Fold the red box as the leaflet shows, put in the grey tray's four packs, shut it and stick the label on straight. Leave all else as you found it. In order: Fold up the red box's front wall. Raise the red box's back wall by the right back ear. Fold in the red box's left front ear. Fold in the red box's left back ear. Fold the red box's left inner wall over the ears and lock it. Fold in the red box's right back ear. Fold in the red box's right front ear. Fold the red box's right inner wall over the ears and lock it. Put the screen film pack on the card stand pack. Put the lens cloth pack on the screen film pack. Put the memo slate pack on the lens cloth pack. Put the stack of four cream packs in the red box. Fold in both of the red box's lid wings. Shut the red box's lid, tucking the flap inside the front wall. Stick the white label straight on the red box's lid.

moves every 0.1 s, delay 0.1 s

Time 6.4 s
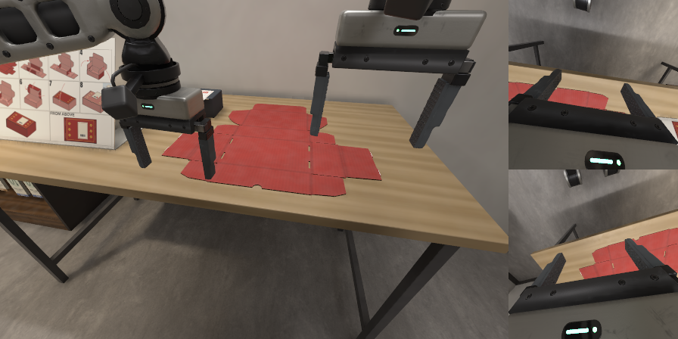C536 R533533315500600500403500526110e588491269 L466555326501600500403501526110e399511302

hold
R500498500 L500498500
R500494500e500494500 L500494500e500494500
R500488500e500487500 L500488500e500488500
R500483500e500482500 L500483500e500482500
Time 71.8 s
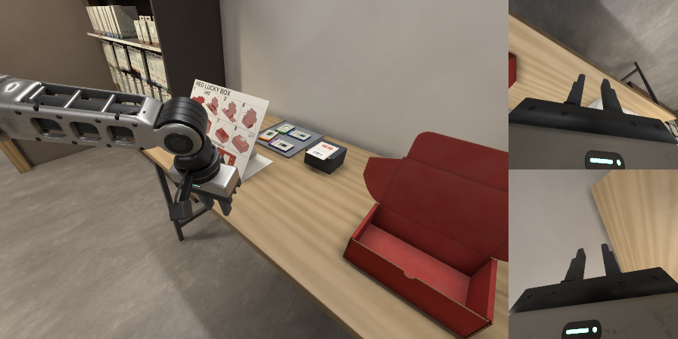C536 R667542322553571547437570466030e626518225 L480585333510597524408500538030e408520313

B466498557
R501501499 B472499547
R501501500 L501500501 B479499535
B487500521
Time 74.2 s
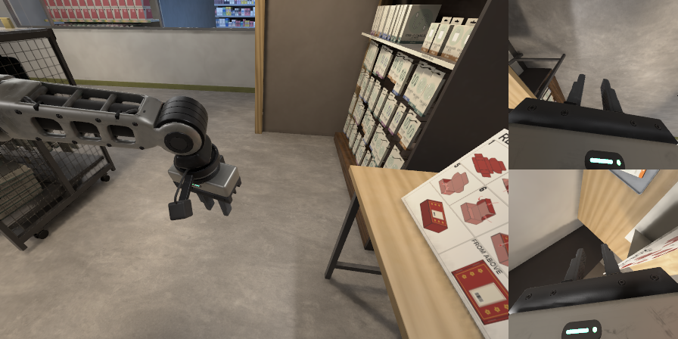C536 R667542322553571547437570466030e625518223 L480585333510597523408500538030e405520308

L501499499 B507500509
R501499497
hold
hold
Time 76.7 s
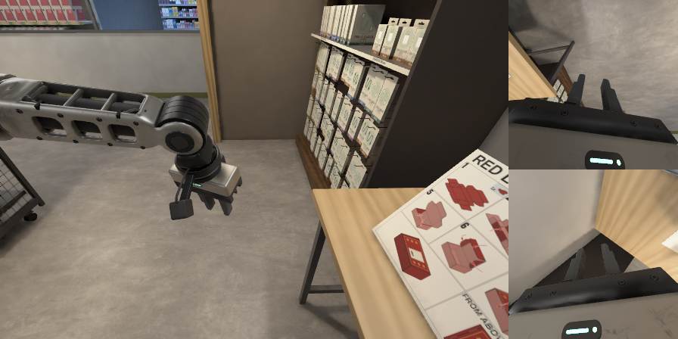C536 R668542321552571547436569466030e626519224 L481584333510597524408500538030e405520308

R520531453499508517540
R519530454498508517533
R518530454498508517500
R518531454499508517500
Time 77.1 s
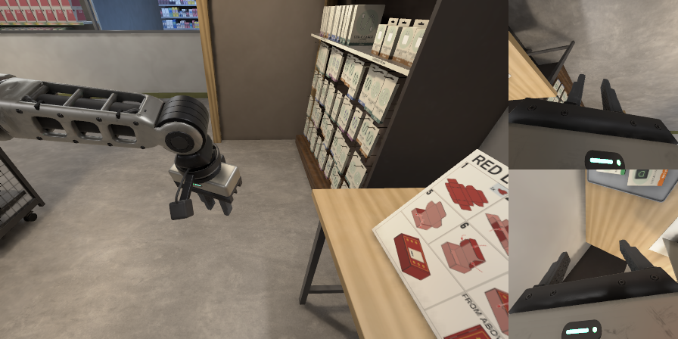C536 R676556301538584540418550474102e627527214 L481584333510597524408500538030e405520308

R519531454499508517500
R519530455498508516500
R518529456498508516500
R518529455498508516500
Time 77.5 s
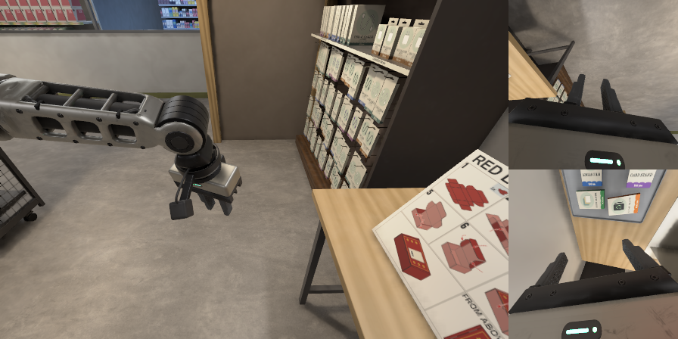C536 R684569281520592535405527484102e627531208 L481584333510597524408500538030e405520308

R519530455498508516500
R517528459498507515500
R511516475499505509500
R504505491
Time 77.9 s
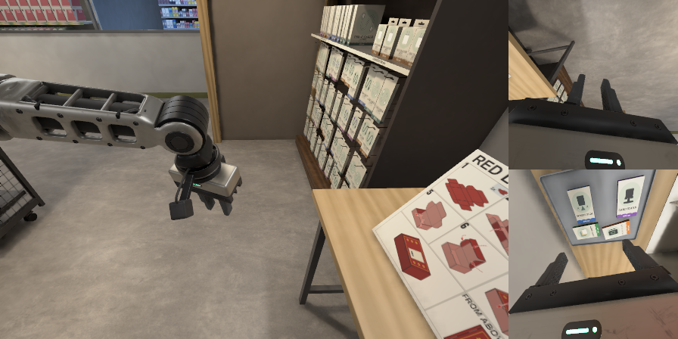C536 R691581263502595531400504494102e627531211 L481584333510597524408500538030e405520308

R500500499500500500500
hold
hold
hold
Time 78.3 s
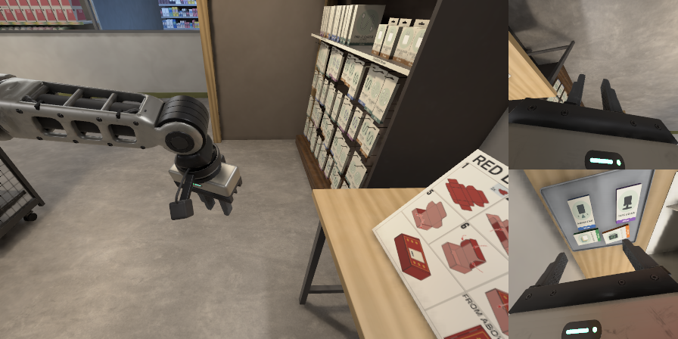C536 R692581262502595531400504494102e627531211 L481584333510597524408500538030e405520308

hold
R500499501
hold
R500499500
hold
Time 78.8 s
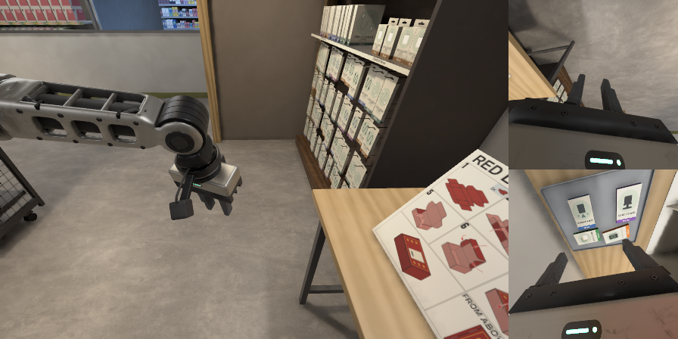C536 R692581262502595531400504494102e627531212 L481584333510597524408500538030e405520308

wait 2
R500502500 L500502500
R500507500e500504501 L500507500e500507500
R500514500e500512501 L500514500e500515500
R500520500e500519501 L500521500e500521500
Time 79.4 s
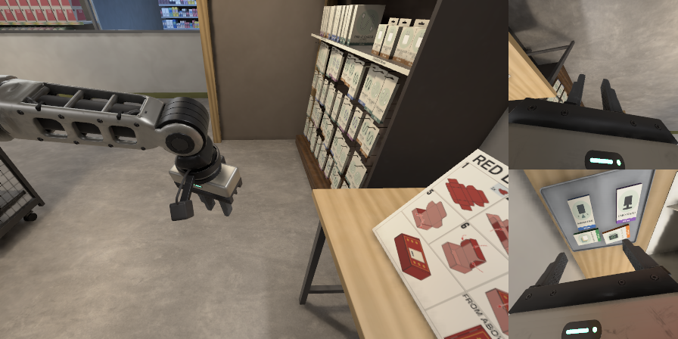C536 R692581263502595531400504494102e627531212 L481585333510597524408500538030e405522309

R500526500e500523501 L500525500e500523500
R500528500e500524501 L500528500e500525501
R500525500e500523500 L500525500e500523501
R500519500e500520500 L500519500e500520500
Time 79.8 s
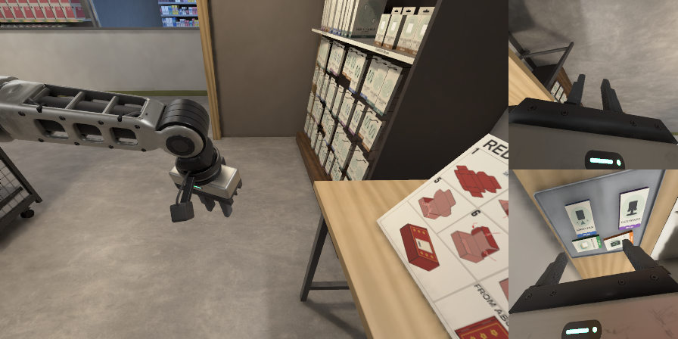C536 R692583263502595531400504494102e627532212 L480586333510597523408500538030e405522309

R500519500e500520500 L500518500e500519500
R500519500e500520501 L500519500e500520500
R500521500e500520500 L500521500e500521500
R500520500e500520500 L500521500e500520500
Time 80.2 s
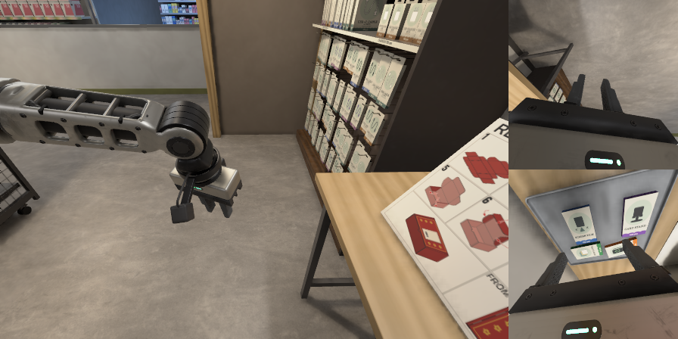C536 R692583262502595531400504494102e627532212 L481586333510597524408500538030e405522309

R500519500e500520500 L500520500e500520500
R500515500e500520501 L500515500e500518499
R500509500e500515501 L500509500e499513499
R500503500
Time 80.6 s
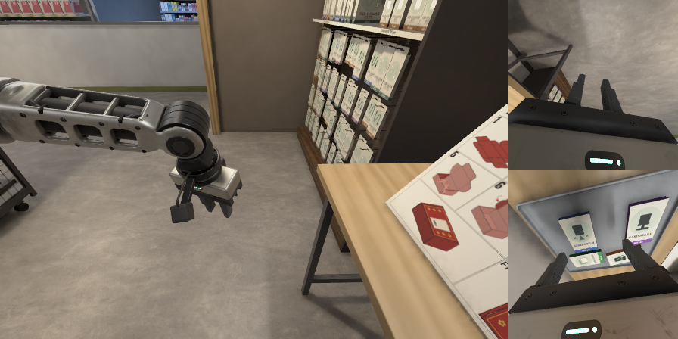C536 R692581263502595531400504494102e627531212 L481585333510597524408500538030e405521308

hold
hold
hold
hold
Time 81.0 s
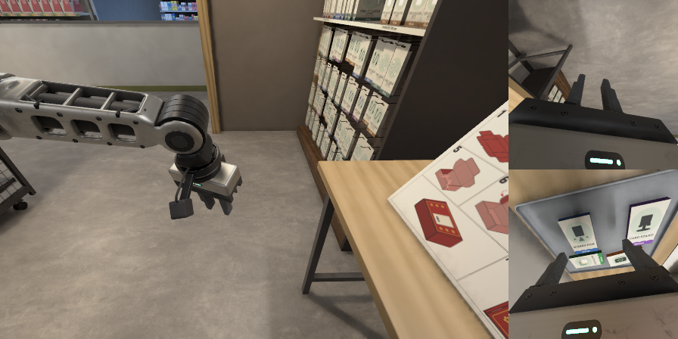C536 R692581263502595531400504494102e627530212 L481584333510597524408500538030e405520308

R507519500500501500500
R512536501 L500500500
R510536501499501500500
R504525500
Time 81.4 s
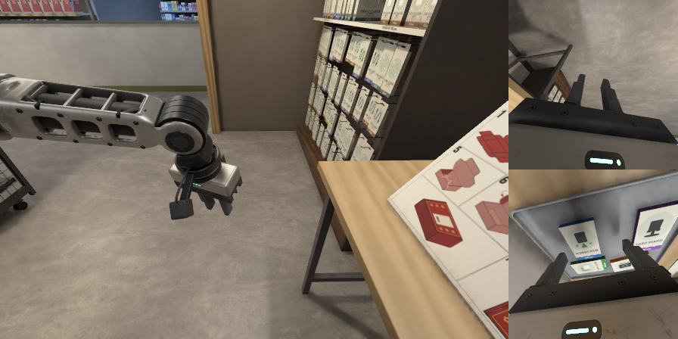C536 R695590263502595531400503495102e627532219 L481584333510597524408500538030e405520308

R501512500
R501504500
hold
hold
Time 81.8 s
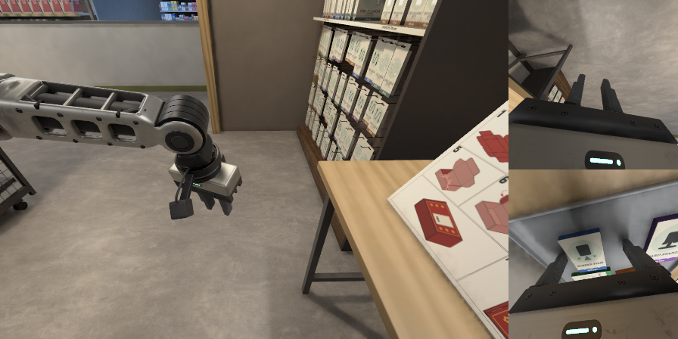C536 R695595263502595531400504496102e628533220 L481584333510597524408500538030e405520308

R500500500500500500495
hold
hold
R500500500500500500495
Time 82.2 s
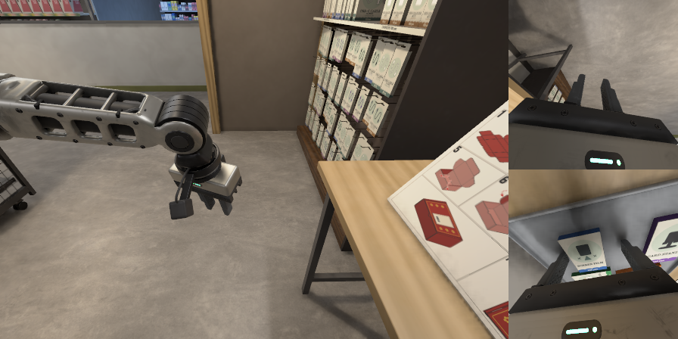C536 R696595263502595531400504496097e628533220 L481584333510597524408500538030e405520308

hold
R500500500500500500495
hold
R500500500500500500495
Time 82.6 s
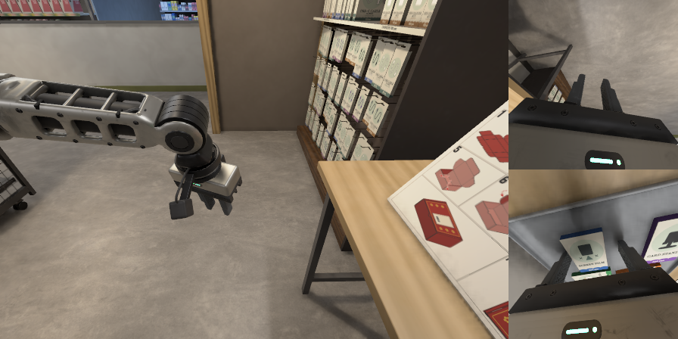C536 R696595263502595531400504496087e628533220 L481584333510597524408500538030e405520308

hold
R500500500500500500495
hold
R500500500500500500495
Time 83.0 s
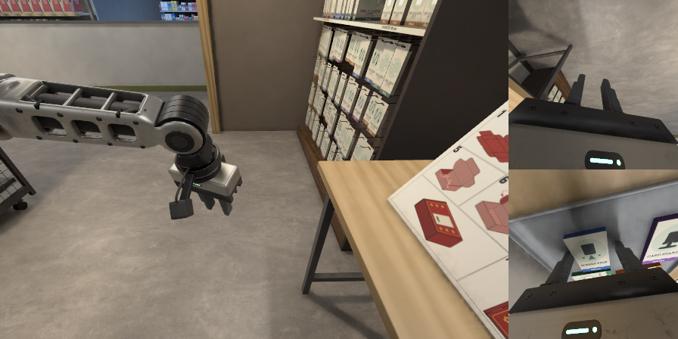C536 R696595263502595531400504496077e628533220 L481584333510597524408500538030e405520308

hold
R500500500500500500495
hold
R499500500500500500495
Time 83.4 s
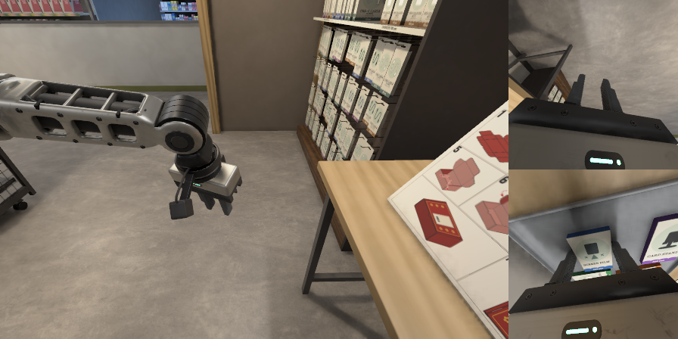C536 R696595263502595531400504496067e628533220 L481584333510597524408500538030e405520308

hold
R500500500500500500495
hold
R500500500500500500495
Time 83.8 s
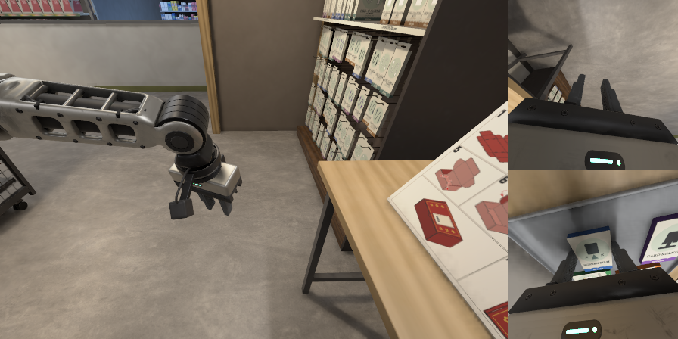C536 R695595263502595531400504496063e628533220 L481584333510597524408500538030e405520308

R499498500
R492484500
R484470500500500501500
R472474500
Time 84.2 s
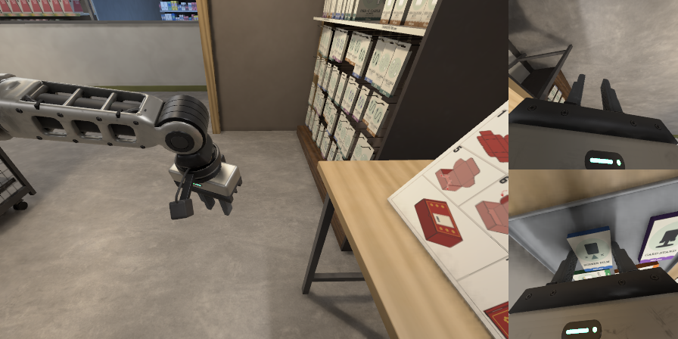C536 R693590263502595530400504496063e627532213 L481584333510597524408500538030e405520308

R463488500500501502500
R457497499
R454499499500500502500
R457500500500500503500
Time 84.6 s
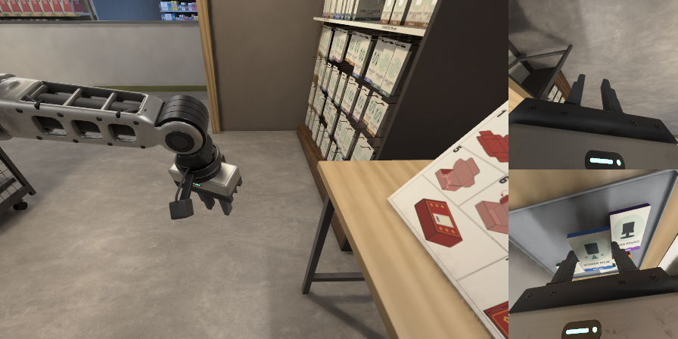C536 R677585263501595531400502497063e623539195 L481584333510597524408500538030e405520308

R464501500
R477501500
hold
hold
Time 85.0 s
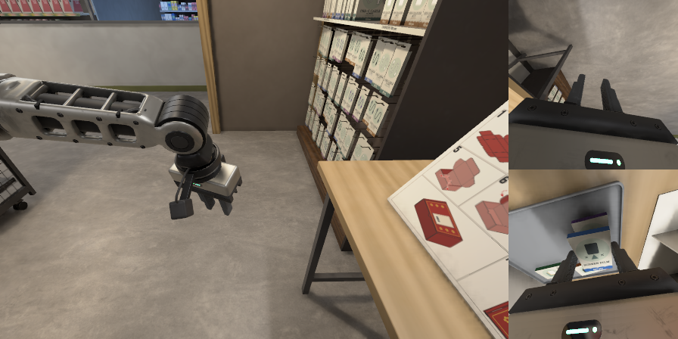C536 R665585263500595531400501497063e621541189 L481584333510597524408500538030e405520308

hold
hold
hold
R500508499500499500500
R499514498
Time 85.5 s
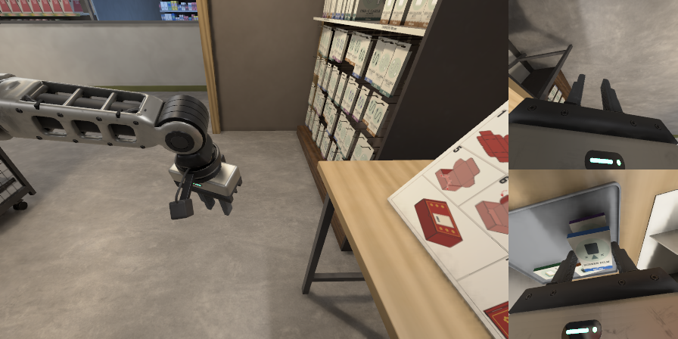C536 R665585263499595531400500497063e621541189 L481584333510597524408500538030e405520308

R499516498500499500500
R500513498500498500514
R500508499
hold
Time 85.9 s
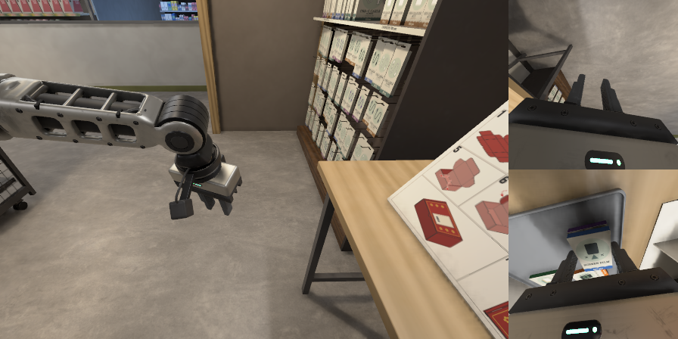C536 R665591262498595530400500495077e621541189 L481584333510597524408500538030e405520308

R500500500
hold
hold
R501497501500501500500
R506484504501506500500
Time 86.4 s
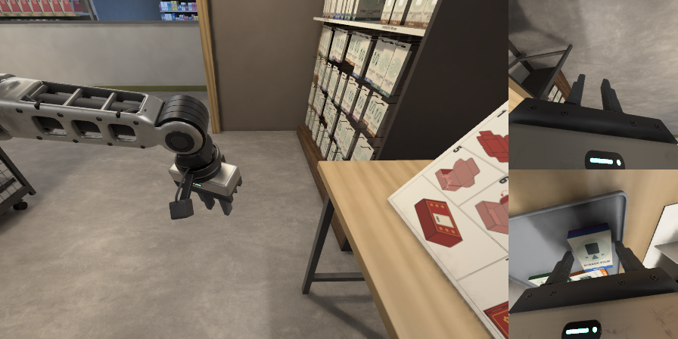C536 R665591262498595530400500495077e621541189 L481584333510597524408500538030e405520308

R511472508502513499524
R517477512502522498500
R522489514503530497500
R525496516504534497500
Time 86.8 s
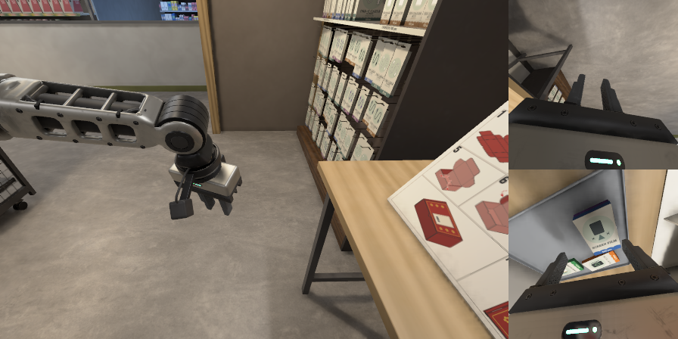C536 R672583266511594532403502526101e622539192 L481584333510597524408500538030e405520308

R526498517504535497500
R527499518504535497500
R527499518504534497500
R526499517504534497500
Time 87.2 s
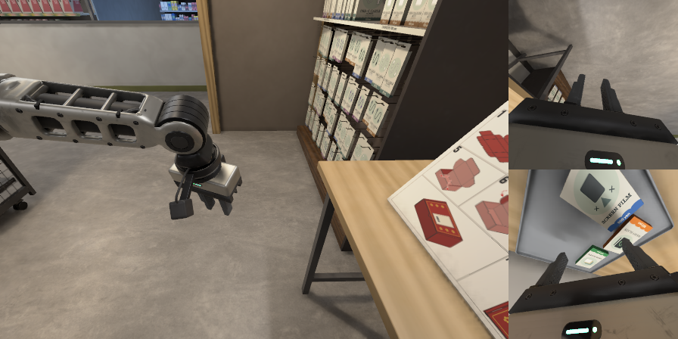C536 R683582274530591527429503570101e625535200 L481584333510597524408500538030e405520308

R526499517504534497500
R525499517503533497500
R522498515503530497500e502487537
R513499509502518498500
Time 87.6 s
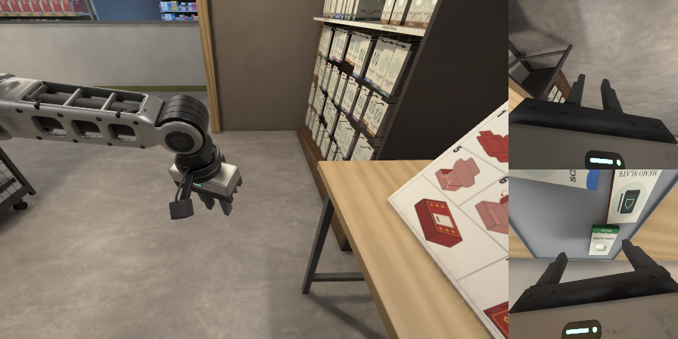C536 R694582281544589513469501595101e627530215 L481584333510597524408500538030e405520308

hold
R500500499500501500500
R500500500
hold
